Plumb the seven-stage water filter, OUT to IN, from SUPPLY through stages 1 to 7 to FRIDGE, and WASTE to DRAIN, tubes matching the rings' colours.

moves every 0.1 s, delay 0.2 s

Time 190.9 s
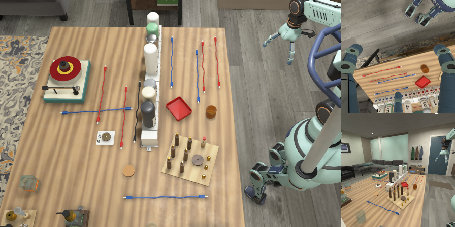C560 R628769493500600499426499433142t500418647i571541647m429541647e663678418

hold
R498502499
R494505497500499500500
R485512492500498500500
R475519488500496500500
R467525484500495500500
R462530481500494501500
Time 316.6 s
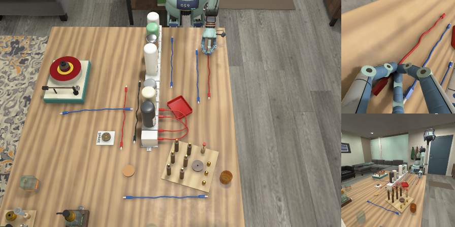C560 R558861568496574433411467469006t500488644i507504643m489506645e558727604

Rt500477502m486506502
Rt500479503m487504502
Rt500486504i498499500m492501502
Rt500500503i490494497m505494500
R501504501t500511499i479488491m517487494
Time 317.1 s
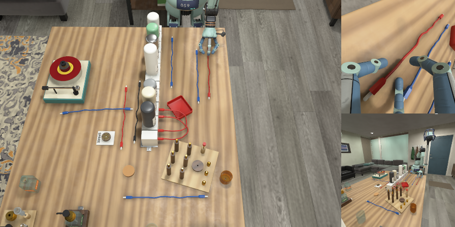C560 R557860568496574433410467470049t500468642i529517647m474518645e557726605

R500501500t500520494i471483484m527481486
R498494498500499501500t500494503i508505502m493503502
R496484495499498501500t500488505
R491476490497496501500i522513510
R486469483496494501500
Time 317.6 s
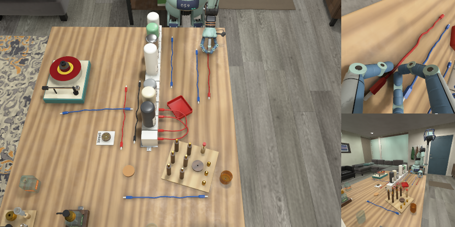C560 R557859568496574433411467469009t500481641i507504637m491505638e557725605

R480463476495492500500t500499500
R476459473494490500500
R473457474493488500500
R473457477493488499500
R472456481493488499500
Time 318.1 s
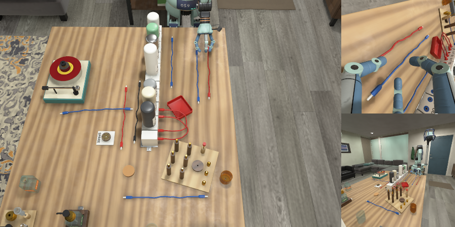C560 R549841557504569428415464461051t500466647i529517647m471517646e542711611

R471454484493487499500
R470454490493487498500
R470454495493487498500
R469453500493487498500
R470455505493488498500
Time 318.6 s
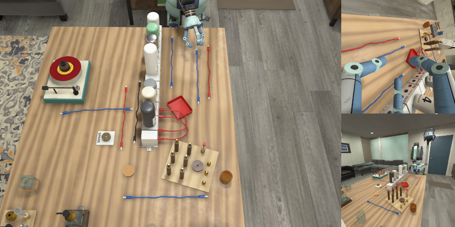C560 R534817547523559423425460447052t500466647i529517647m471517646e523697624

R470455511493488497500
R471457515494488497500
R474462515495489498500
R478468514496491498500
R485478510498494498500
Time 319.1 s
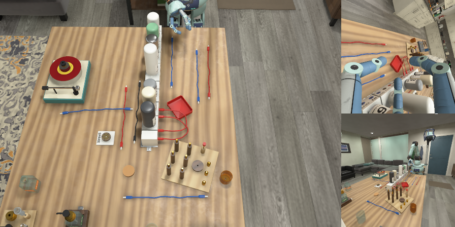C560 R518791551543547423436456437052t500466647i529517647m471517646e514688641

R492488506499496499500
R497494502
hold
R500500500
hold
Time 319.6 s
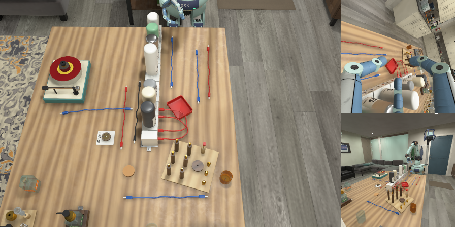C560 R511780556552543426442454432052t500466647i529517647m471517646e512686646

hold
B501497500
B502493500
B504488500
B506482499
B508477499
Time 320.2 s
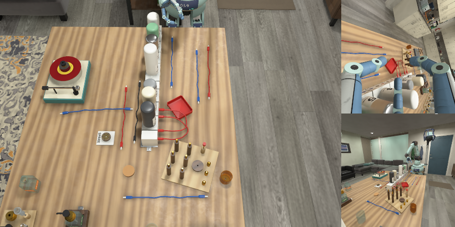C560 R509780555552543426442454433052t500466647i529517647m471517646e511686646

B509474499
B510471499
B511468499
B512465499
B512464499
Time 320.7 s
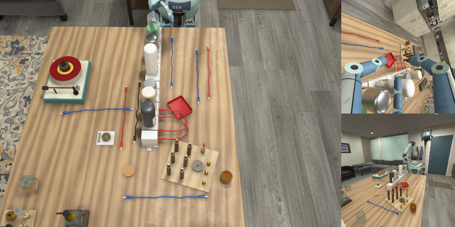C560 R495780551552543426442454433052t500466647i529517647m471517646e498686642

B512463499
B512463499
B512465499
B512465499
B511467499
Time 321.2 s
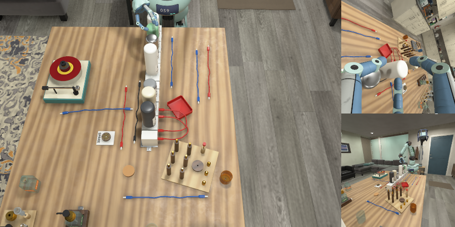C560 R475780544552543426441454433052t500466647i529517647m471517646e479686635

B510470499
B509474500
B507478500
B506482499
B504488499
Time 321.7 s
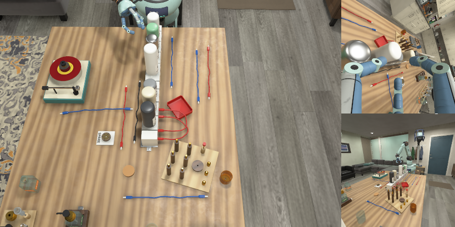C560 R458780538551543426441454433052t500466647i529517647m471517646e461686629

B503493500
hold
hold
hold
hold
